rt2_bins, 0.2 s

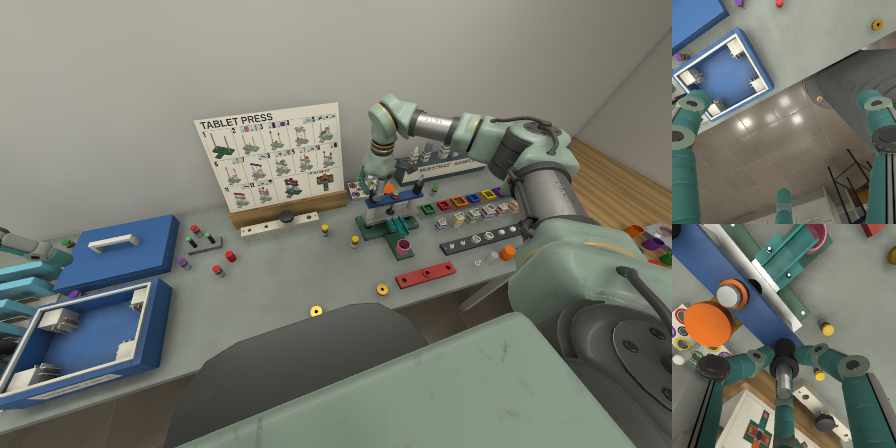R 554 -302 195, 0 0 -100, -31 95 0, 22, tips 0 -19 147, 17 10 146, -16 10 147. L 329 330 451, 0 0 -100, 0 -100 0, 142, tips 0 82 147, 71 -41 147, -71 -41 147. Base. Camera 98 -24 683, 59 -20 -78, -31 -95 0

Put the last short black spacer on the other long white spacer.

0 128 128 126 128 128 128 242 128 128 128 128 128 128 128 128 128 128 128 128 128 128 128 0 128 128 128 128 128 128 128 128 128 128 128 128
